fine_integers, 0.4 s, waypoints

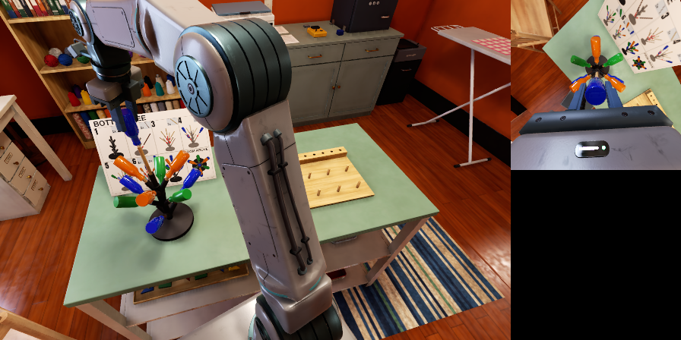R 574 146 441, 12 12 -99, 68 -73 0, 34. Base. Head -28 46. Camera -22 112 788, 62 -33 -71, -47 -88 0
57366,14575,44076,-28497,-11264,-2434,3358,0,0,0,-4929,8024

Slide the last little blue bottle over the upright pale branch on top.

57336,14531,42601,-28492,-11260,-2427,3025,10,-14,1,-4924,8024
